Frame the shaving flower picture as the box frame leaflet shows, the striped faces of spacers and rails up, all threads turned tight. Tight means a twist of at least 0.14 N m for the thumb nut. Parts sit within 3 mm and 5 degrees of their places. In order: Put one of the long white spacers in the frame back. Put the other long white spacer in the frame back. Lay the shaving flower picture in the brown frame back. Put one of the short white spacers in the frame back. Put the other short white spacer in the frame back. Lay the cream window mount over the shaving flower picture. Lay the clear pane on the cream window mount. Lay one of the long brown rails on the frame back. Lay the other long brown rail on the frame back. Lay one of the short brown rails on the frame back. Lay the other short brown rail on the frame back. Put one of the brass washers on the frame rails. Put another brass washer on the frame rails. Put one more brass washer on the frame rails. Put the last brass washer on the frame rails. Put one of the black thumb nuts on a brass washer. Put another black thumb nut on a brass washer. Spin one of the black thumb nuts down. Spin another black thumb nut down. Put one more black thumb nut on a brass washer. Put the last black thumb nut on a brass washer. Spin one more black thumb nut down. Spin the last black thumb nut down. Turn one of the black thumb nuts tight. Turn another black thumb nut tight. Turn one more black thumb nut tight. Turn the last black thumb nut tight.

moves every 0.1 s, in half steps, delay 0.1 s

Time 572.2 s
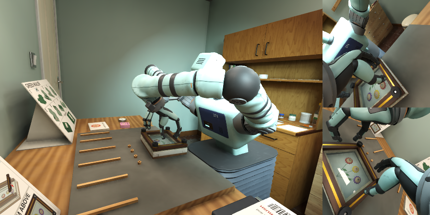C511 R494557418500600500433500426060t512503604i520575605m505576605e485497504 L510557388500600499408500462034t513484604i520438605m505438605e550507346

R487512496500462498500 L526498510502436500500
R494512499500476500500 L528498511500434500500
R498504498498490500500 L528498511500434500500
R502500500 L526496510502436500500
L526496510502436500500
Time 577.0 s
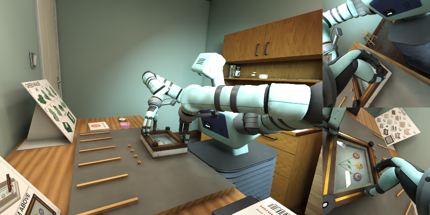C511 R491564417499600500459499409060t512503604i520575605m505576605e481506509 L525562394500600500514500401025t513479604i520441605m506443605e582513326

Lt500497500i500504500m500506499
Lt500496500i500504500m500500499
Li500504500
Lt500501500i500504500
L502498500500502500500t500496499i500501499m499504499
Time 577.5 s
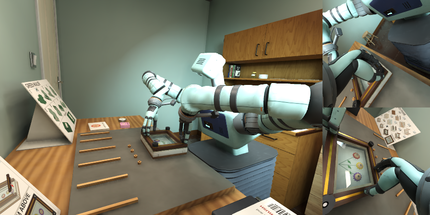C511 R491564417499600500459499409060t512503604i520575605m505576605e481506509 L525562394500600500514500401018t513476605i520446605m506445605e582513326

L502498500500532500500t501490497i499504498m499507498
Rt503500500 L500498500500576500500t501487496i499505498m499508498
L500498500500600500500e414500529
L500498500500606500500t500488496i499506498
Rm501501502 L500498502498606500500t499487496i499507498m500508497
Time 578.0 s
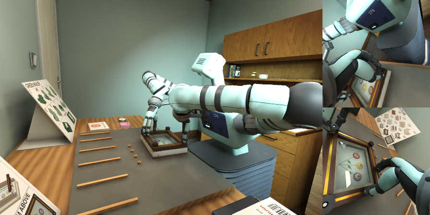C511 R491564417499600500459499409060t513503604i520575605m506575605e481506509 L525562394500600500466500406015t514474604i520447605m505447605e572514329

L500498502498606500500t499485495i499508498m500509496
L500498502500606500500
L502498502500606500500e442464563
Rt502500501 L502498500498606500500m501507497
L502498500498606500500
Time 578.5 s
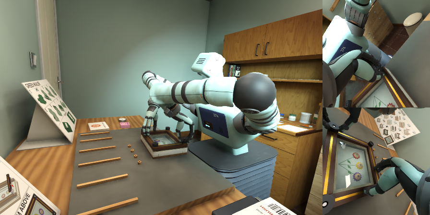C511 R491564417499600499459499409060t514503604i520575605m506576605e481505509 L525562394500600500401500489014t516474604i520447605m504449605e550506346

Rm500501501 L502498498500606500500t495484495m501506498
L502498498500606500500
Rt501499500 L500498498500606502500
Rm500500501 L499498496500606502500t495484494i499509497m500503498
L499498496500576500500
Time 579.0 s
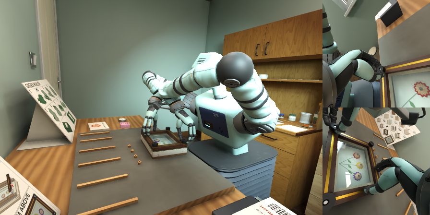C511 R491563417499600499459499409059t514505605i520575605m506577606e481505509 L525562394500600500430500572013t514474604i520445606m505451604e549495357

Rt500497499 L497498496500532500500t499487495i499512496
Rm501499500 Lt502488497i498514496m500502500
hold
Rt500497500 L500498500500500500500
Rt500497500m501499501 Lt504487496
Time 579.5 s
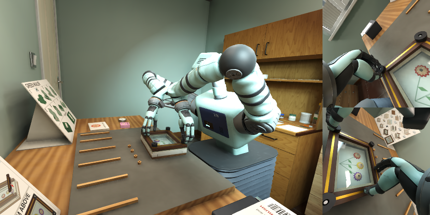C511 R491564417499600500459499409060t513504604i520575605m505576605e481506509 L526562394501600499458501591009t509471604i519446606m505454604e550491360

Rm501499501 Lt504485495i499515495m500502500
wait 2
L500498500500500500500
Rm501498501
Rt499497500
Lt504484495
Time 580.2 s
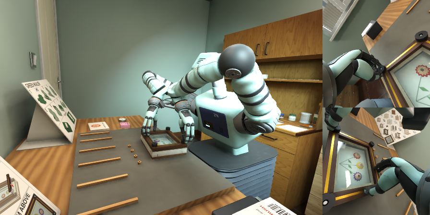C511 R491564416499600500459499409060t513503604i520575605m505576605e481505509 L526562394501600498458502591009t510471604i520446606m505454604e550491360

Lt503490497i498509497m501500500
L496498499502500502500t500498500i500502500m501500500
Rm502498502 L494500499505500503500t500501500i500499500m500499500
Rt499496500 Lt500501500i500499500m500499500
Rt499496500 Lt500502500i500498500m500498500
Rm501498501 Lt500502500i500498500m500497500
Lt501508500i500494499m500488500
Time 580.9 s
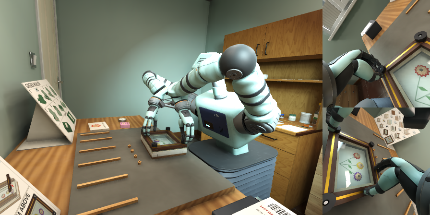C511 R491564417499600499459499409062t513501605i520575605m506576606e481506509 L525562394500600500459501591014t510474604i520443606m505452604e551491359

Rt499499500 Lt502509500i500492499m500483500
Rt499500500 Li500495499m500482500
Lt502504500i500499500m500492501
Rt499501499 Lm500500501
Rt499502499
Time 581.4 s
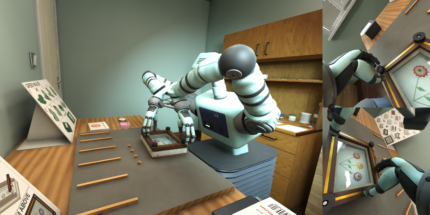C511 R491564416499600499459499409062t513501605i520575605m506576605e481505509 L525562394500600500459500591035t512483604i520437605m505434605e551491359

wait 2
Rt499503500m500498501
Rt499503501
hold
Rt499503501
L502498500500498500500
L500498498500476500500
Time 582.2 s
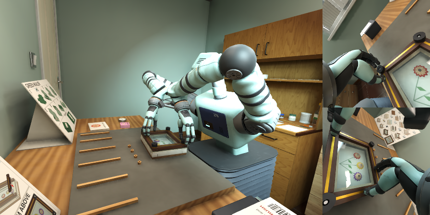C511 R491564417499600499459499409062t512502604i520575605m506576605e481505509 L525562394500600500458500591033t512483604i520438605m505437605e551491359

Rt500504500 L497500496500450500500
Rm500497501 L497500494500436500500
L497498496500434500500t500499500i500502500m500502500
L500498498500456500500t500495500i500505500m500505500
L500500498500484500500i500505500
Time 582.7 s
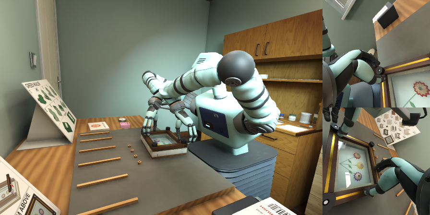C511 R491564417499600499459499409062t512502604i520575605m506576605e481505509 L524562393500600500423500564033t512483604i520438605m505438605e549497356

Rt500505500 L502498500500496500500i500505500m500505500
Lt500496500i500506500m500505500
Li500506500m500505500
Rt500505501 Lt500496500i500506500m500505500
Lt500501500i500506500m500505500
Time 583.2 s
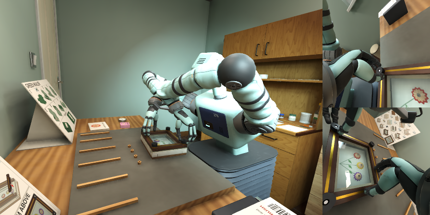C511 R491564417499600499459499409061t512503604i520575605m506576605e481505509 L524562393500600500418500557018t513477604i520447606m505446605e549498355

Rm500496501 Li500501500m500505500
Lt500496499i499503499m500501499
L498500500500504500500t501486496i498506497m500504497
Rt501504500m500496501 L498500500500540500500t502478493i498510496m500507496
L500498500500586500500t502483495i499509497m500507497
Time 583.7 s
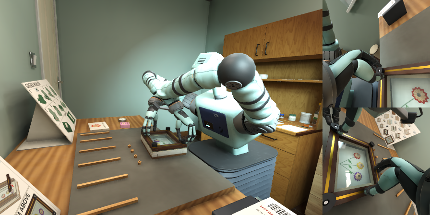C511 R491564417499600500459499409060t512503605i520575605m505576605e481505509 L524563393500600500422500562015t513476604i520449605m505448605e549497355

Rt501505500 L500498500500608500500i499509497
L500498500500610500500t498484495i498510497
L502498500500576500500t495484495m500507497
L500498500500530500500t494482494i498512496m500508497
Lt494479492i498514495m500508496
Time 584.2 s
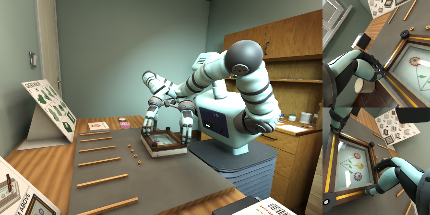C511 R491564417499600499459499409060t512504604i520575605m505576605e481506509 L525563393500600500493500600013t518475604i520448606m505450605e554488358

Lt493480492
Rm500496501 Lt494483494i498511496m500507497
Rt501503500 Lt497493498i499504499m500503499
Lt500501500i500499500m500499500
Lt500501500i500498500
L500498500t500502500i500498500m500498500
Rt502503501 Lt499502500i500498500m500498500
Lt499505500i499495500m500495500
Lt497508500i499491499m500490500
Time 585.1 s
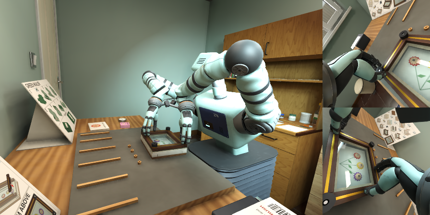C511 R491564417499600499459499409060t512503604i520575605m505576605e481506509 L524563393500600500492500600018t519477604i521446606m505447605e554488358

Rm500496501 Lt496506500m501492500
Lt496503500
Lt497501500i500499500
L500498500500496500500t498500500
Rt502502500 L500498500500460500500
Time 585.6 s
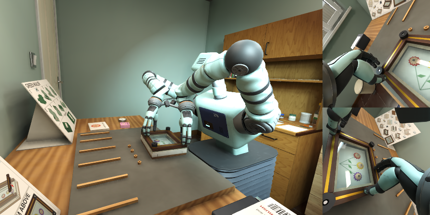C511 R491564417499600499459499409060t513504605i520575605m505576605e481505509 L524563393500600500492500600033t514483604i520438605m505438605e554488358

L502498500500416500500t499500500
L500498500500394500500
L500500500500388500500
L500500500500386500500
L500498498500390500500t500499500i500501500m500501500
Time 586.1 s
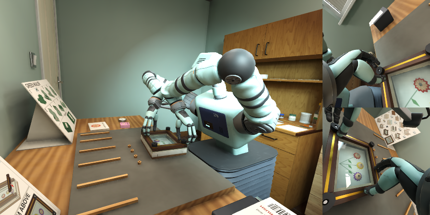C511 R491564417499600499460499409060t513504605i520575605m506576605e481505509 L524563393500600500426500567033t513484604i520438605m506438605e549496356

Rm500496500 L502498498500428500500t500496500i500504500m500505500
Rt501502500 L502500500500474500500i500504500
Lt499496500i500504500m500505500
L500498502500500500500t499496500i500504500m500505500
Li500504500m500505500
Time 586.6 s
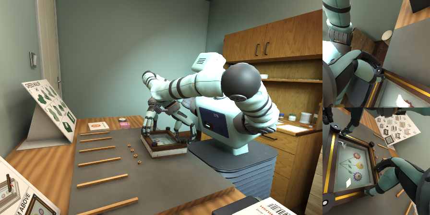C511 R491564417499600500459499409060t513503604i520575605m506576605e481505509 L524563393500600500402500519024t513480604i520443605m505443605e549504349

Lt500497500i500504500m500505500
Rm499496501 Lt500496500i500505500m500501500
Rt502502500 Li500505500m500499500
Lt500501500i500505500
Rm500496501 L500498500500502500500t501493498i499503499m500506498
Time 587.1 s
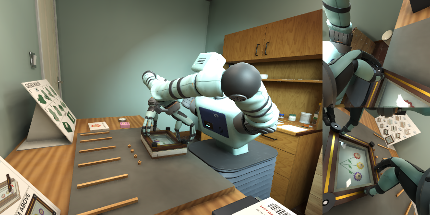C511 R491564416499600500460499409060t512503604i520575605m505576605e481505509 L524563393500600500402500519018t512477605i520447606m506446606e549504348

L500498500500540500500t502484495i498507497m499510497
L500498500500586500500
L500498502498608500500t501482494i499508497m499509497
Rt502502501 L502498502498610500500
L502498500500576500500t496483494m501507497
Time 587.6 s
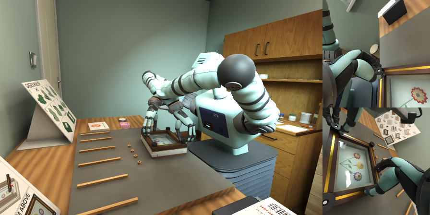C511 R491564417499600499460499409060t513503604i520575605m505576605e481505509 L524563393500600500425500566014t517475604i520448605m504449605e549497356

L500498498500530500500t494482494i498511496
Rm500495501 Lt492480492i498512495m501506496
Rt502500500 Lt492478491i498514495m501507496
L500498500500500500500t491477490i498514495m501508496
hold
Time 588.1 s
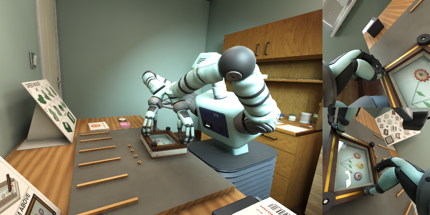C511 R491564417499600499460499409060t513504605i520575605m505576605e481505509 L525563393500600499452501588012t520474604i521447605m504450605e550493358

Lt490477490
Rt501500500
L500498500500500500500t489478490
hold
Lt488478490
hold
Lt487478490
Lt492487496i498508498m500505498
L500498498t499499500i500501500m500501500
L499498496502500502500t500501500i500499500m500499500
Lt500501500i500499500m500498500
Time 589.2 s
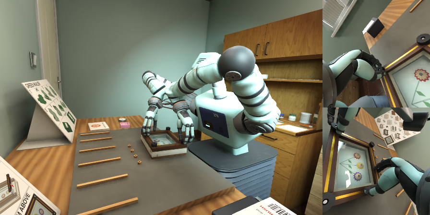C511 R491564417499600499459499409060t513503604i520575605m505576605e481506509 L525563393501600500452500588014t520475604i521446606m504450605e550492358

L500498498500498502500t499502500i500498500m500496500
Lt499502500i500497500m500497500
Rt501500501 Lt497508500i500492500m501490500
Lt495508500
Lt495505500i499495500
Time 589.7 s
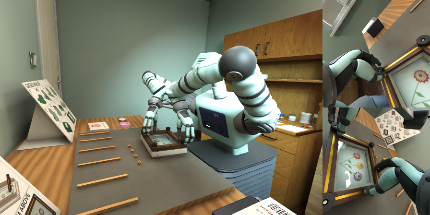C511 R491564416499600499459499409060t513503605i520575605m505575605e481505509 L524563393500600500452500588026t518480604i521441606m505443605e550493358

Lt496502500
Rm500497500
L500498500500478500500t498500500
Rt501499499 L500498500500432500500
L498498500500400500500
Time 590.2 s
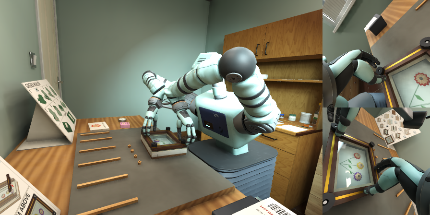C511 R491564416500600500459500409060t513504605i520575605m505576605e481505509 L524562393500600500440500580033t513484604i520438606m505438605e550493358

L500498500500388500500
L502498500500386500500
L502498500500388500500
Rm500497501 L500500500500410500500t500496500i500506500m500505500
L500500500500454500500
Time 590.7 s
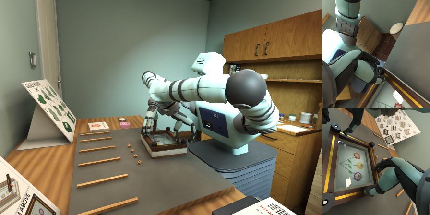C511 R491564416499600500459499409060t513503604i520575605m505575605e481505509 L524563393499600500402499481032t513483604i520439606m505439605e552511342

Lt500496500i500506499m500505500
Lt500497500i500506499m500505500
Lt500497500i500506500m500505500
Rt501500501m500498502 Lt500497500i500504500m500505500
Lt500497500i500499500m500503500
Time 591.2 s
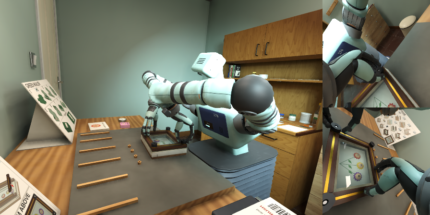C511 R491564416499600499459499409060t513503604i520575605m505575605e481505509 L524563393500600500403500476020t513478604i520447605m505445605e553511341

L500498500t500496501m500499500
Rm501498501 Lt500501500i500501500m500501499
Lt500493498i499506499m500505498
L500498500500522500500t501485495i498510497m500510496
L500498500500568500500t502479492i498512496m500512495
L500498502500602500500t501486495i499508497m500509496e472446560
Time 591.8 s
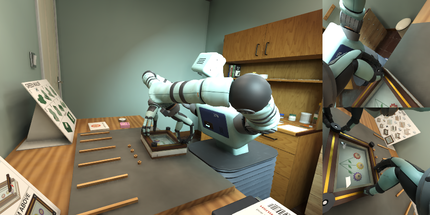C511 R491564416499600500459499409060t513503605i520575605m505575605e481505509 L524563392499600500400499500014t515474604i520449605m505447605e550508345

Rt500500499 L500498502500612500500i499507498
Rm500499501 L500496502500592500500t495485495i499509498m500508497
L500496500498548500500t494483494i498510497m499509496
Lt493482493i498510496m499510496
L500498502500502500500m500510496
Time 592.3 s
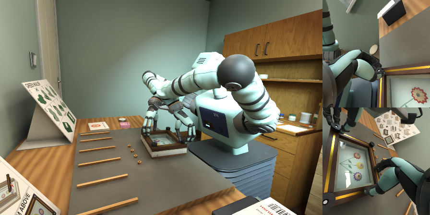C511 R491564416499600499459499409060t513503604i520575605m505576605e481505509 L524563393500600500420500559012t519473603i520449605m505448605e548498354

L502498502t492483494
Lt495491497i499505498m500505498
Rt500500501 Lt499499500i500501500m499500500
Lt500501500i500499500m499499500
Lt500501500i500498500m500498500
Lt499502500i500498500m500497500
Lt499502500i500498500m500497500
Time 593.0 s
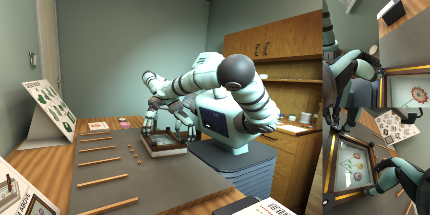C511 R491564416499600499459499409060t513503605i520575605m505575605e481505509 L524563393500600500420500560016t520475604i520447605m504447605e548498354

Lt496508500i500492500m500492500
Rm501499501 Lt494510500i500492500m501493500
Lt494507500i500493500
L500498500t496503500m501497500
Rm500500501
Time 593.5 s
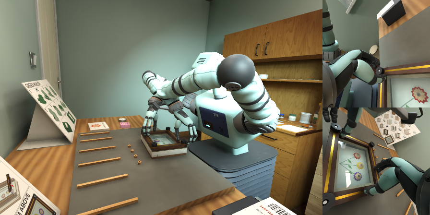C511 R491564417499600499459499409060t513503605i520575605m506575605e481505509 L524563393500600500420500560033t514484604i520439605m505439605e548498354

R503506504 L500490500
R503492504 L502476500
R500470510502506500500t500499499 L507460495500510500500t499505500i500494500m500494500
R496446525500522500500m500499500 L518448485500532500500t499508500i500491500m500492500
R494436546500540500500m500500499 L530442474500550500500
